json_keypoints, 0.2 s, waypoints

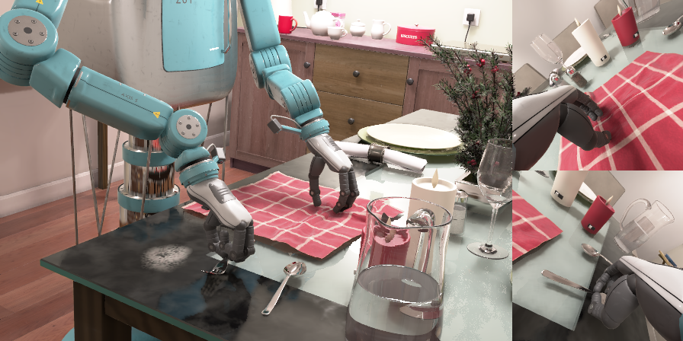R 466 -297 10, 0 0 -100, 99 -13 0, 0, tips 16 37 107, 20 51 108, 6 44 69. L 456 43 19, 0 -10 -99, -100 -1 0, 33, tips 15 -26 124, 21 -72 125, 4 -74 125. Base. Camera 1064 -1104 490, -54 79 -30, 81 58 6
{"right": {"points": [465.5, -296.6, 129.6, 455.7, -295.5, 9.6, 475.5, -298.2, 9.6], "thumb": [15.9, 37.0, 106.6], "index": [19.8, 51.5, 108.1], "middle": [6.2, 44.0, 69.1]}, "left": {"points": [455.1, 55.0, 138.3, 429.3, 42.4, 18.9, 482.0, 43.0, 19.0], "thumb": [15.3, -25.5, 123.7], "index": [20.8, -72.4, 125.2], "middle": [4.4, -74.1, 125.4]}, "base": [0.0, 0.0, 0.000]}

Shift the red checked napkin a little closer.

{"right": {"points": [465.3, -295.7, 147.6, 455.3, -294.6, 27.6, 475.4, -297.4, 27.6], "thumb": [19.3, 40.1, 105.5], "index": [19.9, 47.9, 105.8], "middle": [6.2, 44.0, 69.2]}, "left": {"points": [451.3, 58.8, 166.0, 421.3, 46.0, 46.7, 481.7, 46.8, 46.7], "thumb": [14.7, -20.6, 124.4], "index": [21.0, -74.3, 125.6], "middle": [4.4, -75.1, 125.4]}, "base": [-0.1, -0.5, 0.000]}
